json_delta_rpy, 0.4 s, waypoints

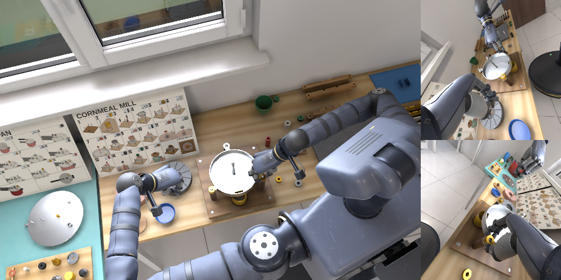R 345 41 120, -1 0 -100, 29 96 0, 15, tips 13 33 123, 24 61 125, 5 64 125, -10 42 56, -22 42 51. L 416 340 212, 0 0 -100, -18 98 0, 0, tips 15 -45 119, 25 -47 124, 7 -49 124, -10 -43 56, -22 -41 51. Base. Camera -46 341 1307, 46 -15 -88, -47 -88 -9

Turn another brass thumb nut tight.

{"right": {"position": {"x": 2.5, "y": 0.4, "z": -0.4}, "rotation": {"roll": 0.0, "pitch": -0.5, "yaw": -47.7}, "grip": 0.00, "thumb": {"thumb_x": 6.8, "thumb_y": 25.0, "thumb_z": -10.2}, "index": {"index_x": -2.8, "index_y": -12.3, "index_z": -5.1}, "middle": {"middle_x": 0.7, "middle_y": -14.0, "middle_z": -6.0}, "ring": {"ring_x": 0.0, "ring_y": 1.7, "ring_z": -0.6}, "little": {"little_x": 0.7, "little_y": -0.8, "little_z": 0.4}}, "left": {"position": {"x": 0.4, "y": -0.1, "z": -0.1}, "grip": 0.01, "thumb": {"thumb_x": 0.0, "thumb_y": 9.0, "thumb_z": 2.0}, "index": {"index_x": 1.0, "index_y": -5.0, "index_z": 2.0}, "middle": {"middle_x": -2.0, "middle_y": -2.0, "middle_z": 2.0}, "ring": {"ring_x": 0.1, "ring_y": 0.3, "ring_z": 0.7}, "little": {"little_x": 0.7, "little_y": 0.3, "little_z": 0.7}}}
